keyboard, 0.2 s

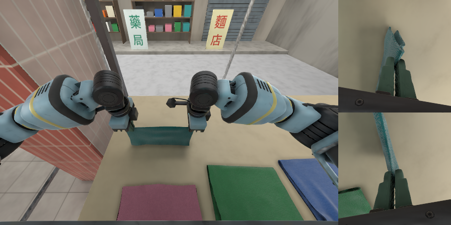R 89 370 283, 0 99 17, 1 -17 99, 4. L -153 369 283, 1 99 16, 1 -16 99, 4. Base. Head 0 45. Camera 1317, 0 71 71, 100 0 0

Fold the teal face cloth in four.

R> f6 s7 x4 L> d2 f6 s8 x4
